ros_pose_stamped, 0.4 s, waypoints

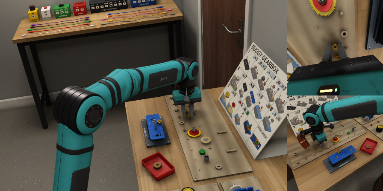R 783 -223 26, -1 0 -100, -49 87 0, 20. Camera -428 -597 928, 77 36 -53, 37 -93 -10
pose: {position: {x: 0.7829, y: -0.2230, z: 0.0261}, orientation: {x: 0.252, y: -0.968, z: -0.001, w: 0.002}}
gripper: {position: 0.0197}

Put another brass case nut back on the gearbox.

pose: {position: {x: 0.7394, y: -0.1824, z: 0.0763}, orientation: {x: 0.557, y: -0.831, z: 0.000, w: 0.000}}
gripper: {position: 0.0000}
